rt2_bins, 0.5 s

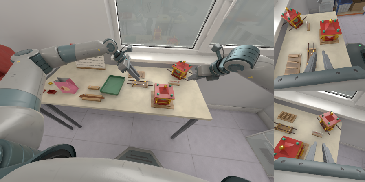R 604 -266 181, 53 12 -84, 21 -98 0, 25. L 609 79 139, 6 -57 -82, -99 -12 1, 25. Base. Camera 131 11 570, 63 10 -77, 15 -99 0

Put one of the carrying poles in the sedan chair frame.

0 128 128 128 128 128 128 205 156 179 73 120 127 115 205 128 128 128
